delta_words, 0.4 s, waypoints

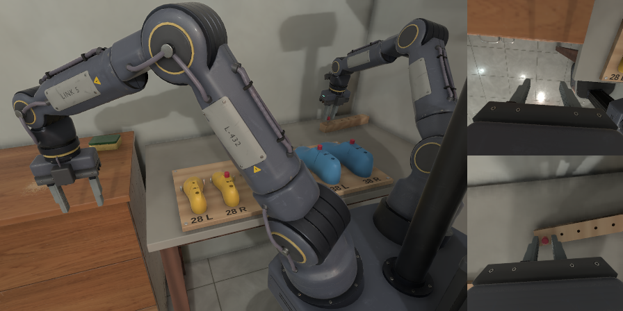R 399 431 1094, -5 98 20, 96 -1 29, 25. L -346 369 465, 0 100 0, 96 0 28, 60. Base. Camera 499, -2 49 87, 100 3 0

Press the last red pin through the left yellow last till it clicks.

R right 0 tipleft 1 close 25 L left 1 tipleft 1 B500500500
